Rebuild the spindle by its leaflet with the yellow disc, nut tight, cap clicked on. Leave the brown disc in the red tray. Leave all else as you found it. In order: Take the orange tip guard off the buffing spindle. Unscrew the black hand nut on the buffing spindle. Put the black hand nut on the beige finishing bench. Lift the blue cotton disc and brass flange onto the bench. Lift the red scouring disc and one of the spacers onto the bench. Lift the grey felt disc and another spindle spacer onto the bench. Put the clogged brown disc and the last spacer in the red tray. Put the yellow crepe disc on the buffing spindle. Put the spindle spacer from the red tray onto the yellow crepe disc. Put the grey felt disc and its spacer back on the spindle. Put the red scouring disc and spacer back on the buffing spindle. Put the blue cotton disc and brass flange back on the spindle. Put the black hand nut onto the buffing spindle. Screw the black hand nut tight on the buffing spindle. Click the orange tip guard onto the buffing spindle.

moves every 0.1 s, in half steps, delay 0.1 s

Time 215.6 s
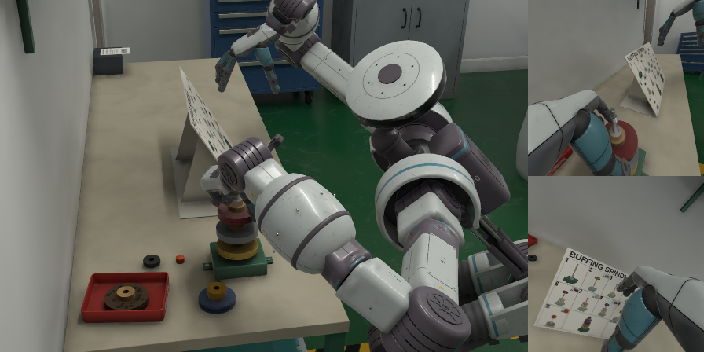C528 R494666693500600500400500509119t521486652i530630654m506630654e531669790 L488700590524591535582500443055t521493653i521390655m509444578e573696484

hold
Lt500501500i500499500
hold
Lt500503500i500497500
Lt500508500i500493500m500501504
Lt500508500i500493500m500502509
Lt500505500i500497500m500502509
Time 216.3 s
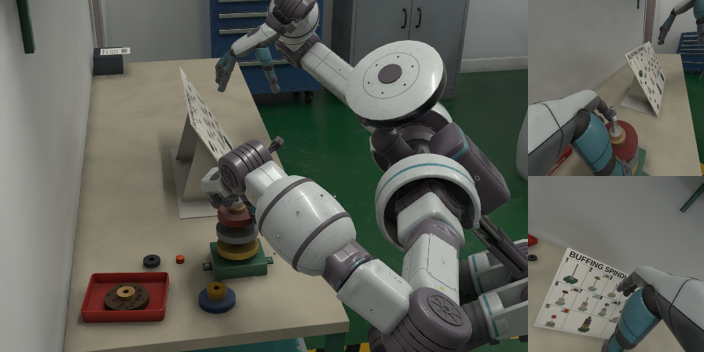C528 R494666693500600500400500509119t521486652i530630654m506630654e531669790 L488701590524591535582500443065t521500653i521383654m509445580e573696484

Lm500501509
L492502485i501501500m500500506
L479504467t500499500i501501500m500499505
L466512438t500496500i500504500
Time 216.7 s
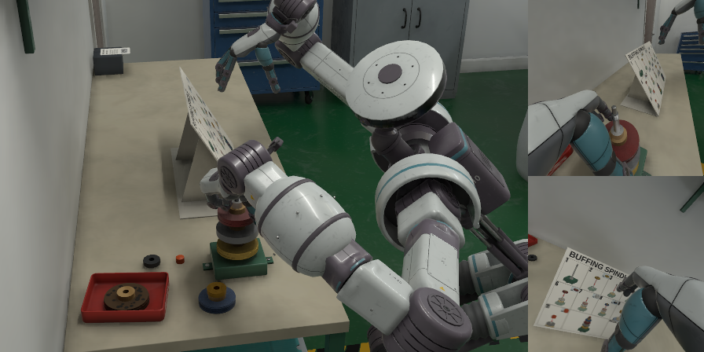C528 R494666694500600500400500509119t521486652i530630654m506630654e531669790 L487701588524591535582500443068t521503653i521382654m509446591e573696484

L457522412i500504501m500500501
L459536396t500499500i500501500
L466546394t500499500i500501500
L474554397t500493501i500507501m500500498
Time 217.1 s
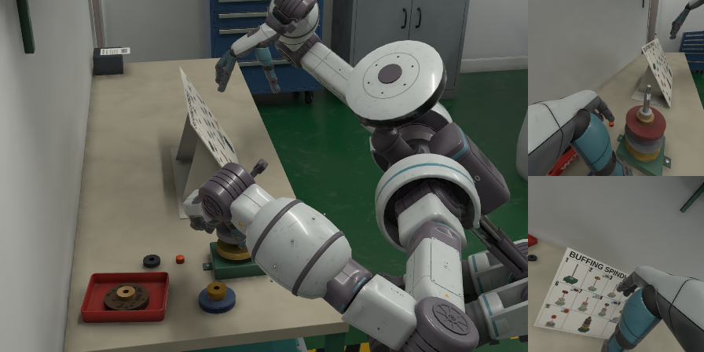C528 R494666693500600500400500509119t521486652i530630654m506630654e531669790 L480706571524590535582500443063t521499653i521385655m509446593e576700483

L477556400t500499500i500501500m499500500
L484550414
L487538436m500500501
L494522465
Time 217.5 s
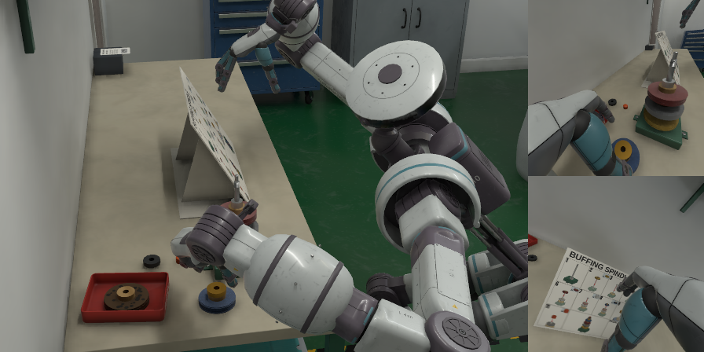C528 R494666693500600500400500509119t521486652i530630654m506630654e531669790 L476717552524590535582500443061t521498653i521387655m508446593e582707482

L498508487
hold
hold
hold
